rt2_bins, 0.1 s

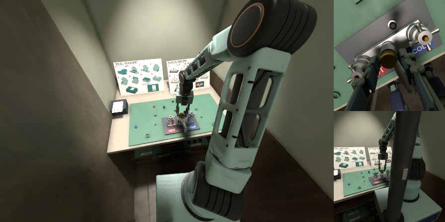R 471 -9 135, 0 -1 -100, -17 -99 1, 40. Base. Camera -2 129 713, 66 -5 -75, -8 -100 0

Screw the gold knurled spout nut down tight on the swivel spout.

0 128 128 128 128 128 127 218 128 128 128
